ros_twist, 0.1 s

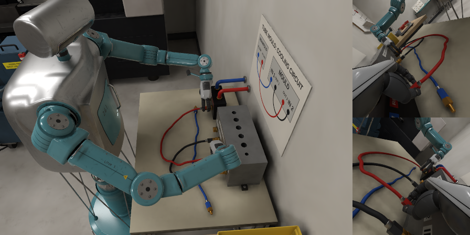R 533 -129 60, 2 9 -100, -2 100 9, 10, tips 19 37 123, 21 63 126, 3 62 126. L 530 178 60, 2 -8 -100, 1 100 -8, 10, tips 20 -34 124, 22 -60 125, 1 -60 127. Base. Camera 395 -700 921, -1 69 -72, 100 -5 -6

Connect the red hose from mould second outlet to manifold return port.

right_twist: {linear: {x: -0.026, y: -0.004, z: 0.000}, angular: {x: 0.00, y: 0.00, z: 0.00}}
right_gripper: {position: 0.000}
right_thumb: {thumb_x: 0.000, thumb_y: 0.000, thumb_z: 0.000}
right_index: {index_x: 0.000, index_y: 0.000, index_z: 0.000}
right_middle: {middle_x: 0.000, middle_y: 0.000, middle_z: 0.000}
left_twist: {linear: {x: -0.027, y: -0.005, z: 0.000}, angular: {x: 0.00, y: 0.00, z: 0.00}}
left_gripper: {position: 0.000}
left_thumb: {thumb_x: 0.000, thumb_y: 0.000, thumb_z: 0.000}
left_index: {index_x: 0.000, index_y: 0.000, index_z: 0.000}
left_middle: {middle_x: 0.000, middle_y: 0.000, middle_z: 0.000}
cmd_vel: {linear: {x: 0.000, y: 0.000}, angular: {z: 0.00}}
